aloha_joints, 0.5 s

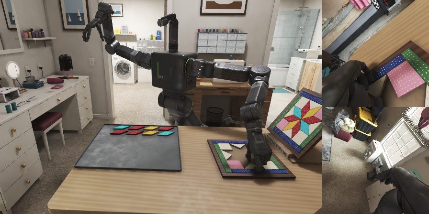R joints 133 69 -68 96 95 -115 29, 341 -393 475, 0 0 -100, 100 0 0, 96, tips 15 -12 123, 21 106 124, 4 106 125, -13 107 122, -28 104 102. L joints 95 105 -113 93 57 -43 50, 314 682 12, -2 2 -100, -72 -69 0, 23, tips 16 -20 106, 17 -73 107, 6 -43 71, -10 -41 63, -21 -40 57. Torso joints 292. Base. Camera 1059 851 514, -69 -63 -35, -67 74 1
[1.659, 1.824, -1.964, 1.632, 1.000, -0.752, 0.874, 0.24, 0.016, -0.020, 0.106, 0.017, -0.073, 0.107, 0.006, -0.043, 0.071, -0.010, -0.041, 0.063, -0.021, -0.040, 0.057, 2.320, 1.204, -1.179, 1.684, 1.651, -2.016, 0.504, 1.00, 0.015, -0.012, 0.123, 0.021, 0.106, 0.124, 0.004, 0.106, 0.125, -0.013, 0.107, 0.122, -0.028, 0.104, 0.102, 0.292, 0.000, 0.000, 0.000]

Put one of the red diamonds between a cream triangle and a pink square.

[1.715, 1.902, -1.881, 1.748, 1.083, -0.834, 0.666, 0.27, 0.016, -0.019, 0.106, 0.016, -0.075, 0.108, 0.006, -0.043, 0.074, -0.010, -0.041, 0.066, -0.021, -0.040, 0.059, 2.316, 1.207, -1.180, 1.688, 1.652, -2.012, 0.505, 1.00, 0.015, -0.012, 0.123, 0.021, 0.106, 0.124, 0.004, 0.106, 0.125, -0.013, 0.107, 0.122, -0.028, 0.104, 0.102, 0.294, 0.000, 0.000, 0.000]
